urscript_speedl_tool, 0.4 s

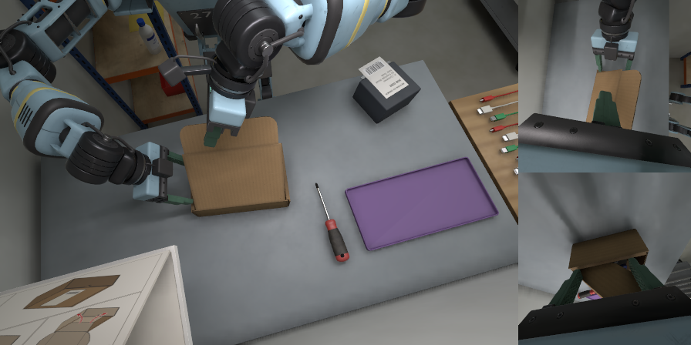R -195 608 186, 50 86 5, -10 0 100, 84. L -105 443 215, -39 87 -30, -10 28 96, 0. Base. Camera 703, -4 95 32, 100 4 0

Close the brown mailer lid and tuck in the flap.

speedl(in_tool([0.017, -0.001, 0.046, -0.02, 0.00, -0.03]), a=5) # right
rq_move(60) # right
speedl(in_tool([-0.005, 0.029, 0.014, 0.00, 0.00, 0.00]), a=5) # left
rq_move(255) # left
set_base([0.000, 0.000, 0.000])
